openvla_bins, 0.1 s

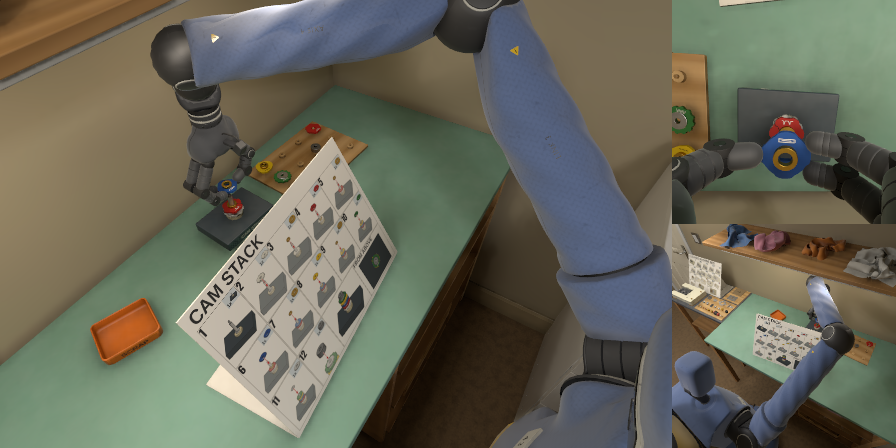R -236 -78 918, 4 66 75, -60 62 -51, 37, tips 0 -31 159, 15 28 160, -15 29 160. Base. Camera 738, -3 -66 -75

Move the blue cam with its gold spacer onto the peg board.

142 121 133 128 132 132 37 128 128 128 128 128 128 128 128 128 128 128 128
